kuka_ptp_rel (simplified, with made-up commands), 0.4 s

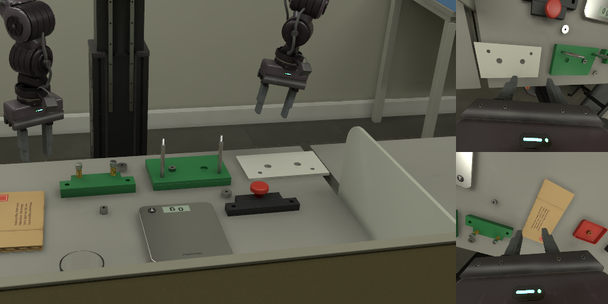R joints 87 39 -121 82 -57 2 -71, 509 -254 162, 0 0 -100, 42 -91 1, 40. L joints 84 75 -120 110 -50 -3 -60, 358 314 162, 0 -21 -98, 0 -98 21, 60. Torso joints 870. Base. Camera 1964 -276 917, -85 26 -46, 26 96 7

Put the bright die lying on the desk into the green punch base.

R: PTP_REL {A1 -0.03, A2 0.20, A3 -0.05, A4 -0.05, A5 0.15, A6 0.09, A7 -0.23}
L: PTP_REL {A1 0.04, A2 -0.13, A3 0.05, A4 0.21, A5 -0.12, A6 -0.22, A7 0.31}
SET_base({forward 0.2, left 91.3, turn_left -0.02})
